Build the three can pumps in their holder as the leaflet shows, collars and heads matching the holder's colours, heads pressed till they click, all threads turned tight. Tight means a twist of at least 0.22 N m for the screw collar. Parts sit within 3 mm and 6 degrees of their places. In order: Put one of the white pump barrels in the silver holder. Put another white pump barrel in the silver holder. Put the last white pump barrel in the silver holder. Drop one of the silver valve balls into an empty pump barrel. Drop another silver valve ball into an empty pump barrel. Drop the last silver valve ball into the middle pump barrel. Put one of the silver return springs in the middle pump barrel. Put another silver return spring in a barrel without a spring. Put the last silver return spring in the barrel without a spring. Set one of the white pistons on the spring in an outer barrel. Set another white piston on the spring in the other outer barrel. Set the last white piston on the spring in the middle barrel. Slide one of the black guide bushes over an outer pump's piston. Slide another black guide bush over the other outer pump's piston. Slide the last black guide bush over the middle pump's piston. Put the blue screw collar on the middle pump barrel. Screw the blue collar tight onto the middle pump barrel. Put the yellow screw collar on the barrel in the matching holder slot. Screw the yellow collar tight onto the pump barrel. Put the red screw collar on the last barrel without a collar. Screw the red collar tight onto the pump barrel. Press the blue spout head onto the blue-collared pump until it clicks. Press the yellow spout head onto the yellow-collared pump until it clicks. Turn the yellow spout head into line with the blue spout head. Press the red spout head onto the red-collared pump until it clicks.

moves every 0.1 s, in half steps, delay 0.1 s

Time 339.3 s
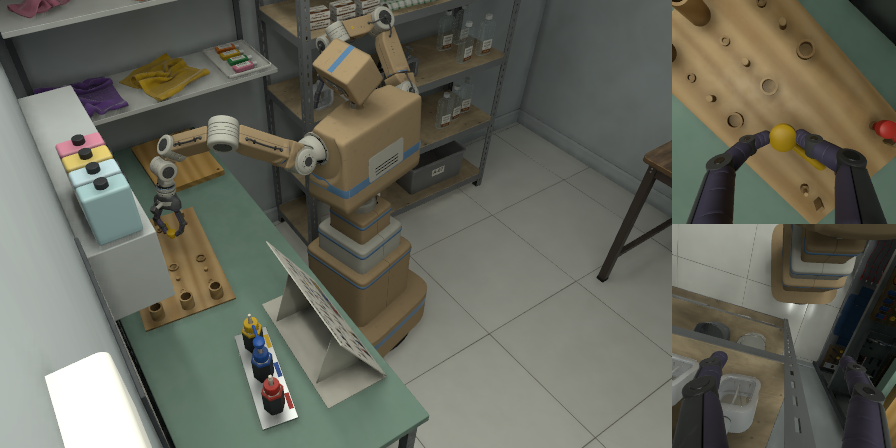C543 R489792753500600500431500428126t500426646i500574647e540722774 L358824592494598481403499526024t500520645i500479646e415732599

L574474408500486497500
L573474410498484499500
L574474411498484499500
L573474412498486499500
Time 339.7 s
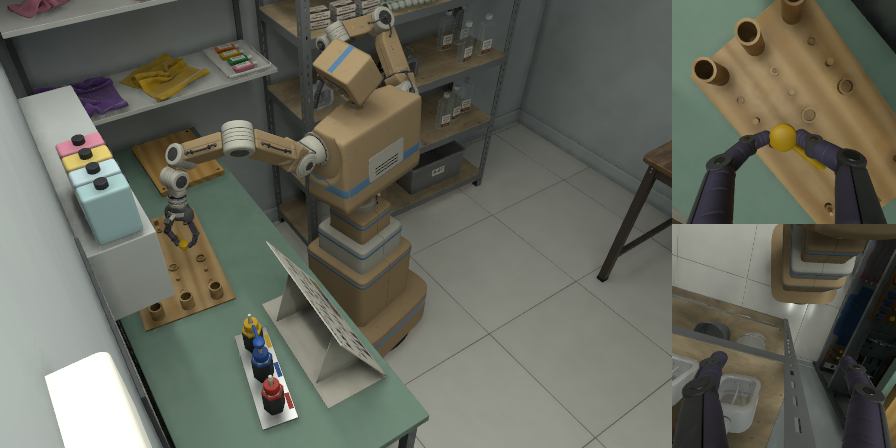C543 R489792753500600500431500428126t500426646i500574647e540722774 L373820573496598481401499516024t500520645i500479646e428728588

L574474411498486499500
L574474411498486499500
L574474411498484499500
L571474411500484500500
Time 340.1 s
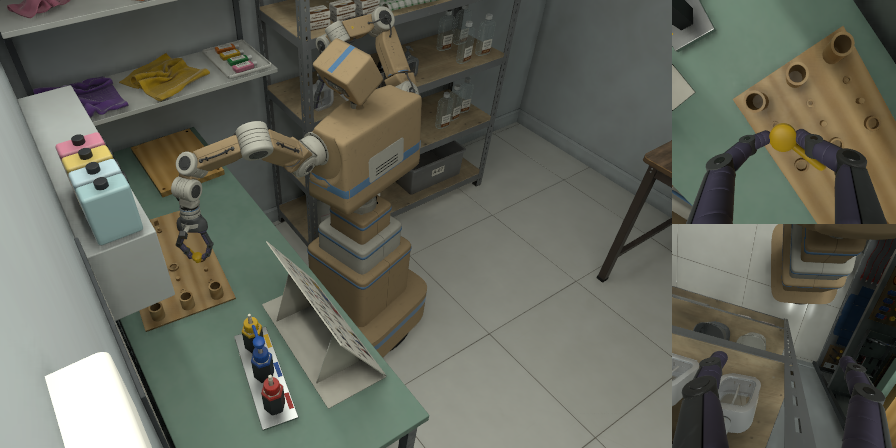C543 R489792753500600500431500428126t500426646i500574647e540722774 L386816557498598481400500507024t500520645i500479646e441726582

L571474411500486500500
L573474412498486499500
L573474412498486499500
L572476414498486499500
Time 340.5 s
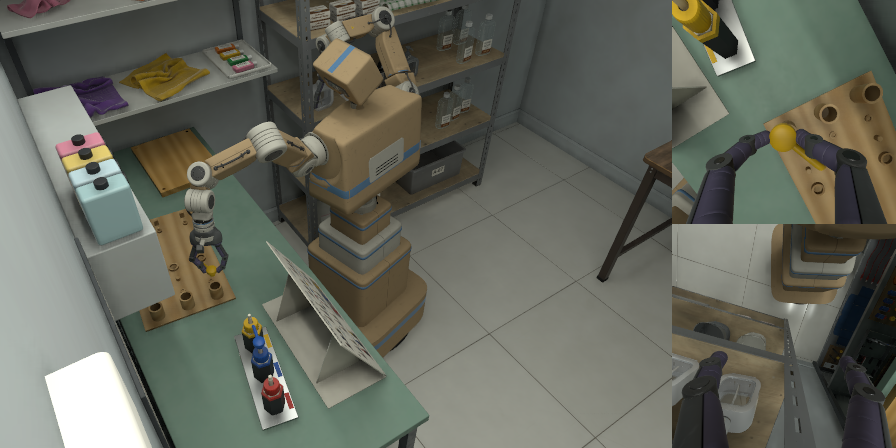C543 R489792753500600500431500428126t500426646i500574647e539722774 L401811538500598482400500496024t500520645i500479646e449725579

L573476412498486499500
L570476413498486499500
L570474413497486500500
L573476412497486500500
